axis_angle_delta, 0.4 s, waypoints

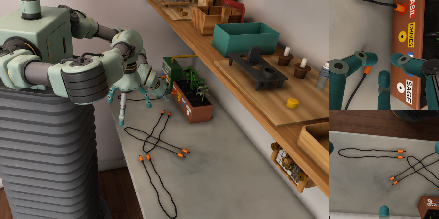R 386 -122 1150, 0 0 -100, 0 100 0, 142, tips 0 -82 147, 71 41 147, -71 41 147. L 472 380 915, 30 61 -74, 33 66 68, 23, tips 0 19 146, 17 -10 147, -17 -10 147. Base. Camera 582 -1016 1765, -6 83 -56, 99 12 7

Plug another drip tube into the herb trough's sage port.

right position: 0.0 -0.1 0.0; rotation: 0.85 -0.53 0.02 0.1
left position: 2.6 -8.7 -5.3; rotation: 0.40 -0.13 0.91 22.5; gripper: 2.3; thumb: 0.0 0.0 0.0; index: 0.1 0.0 0.0; middle: 0.0 0.0 0.0
base: 0.0 0.0 0.0
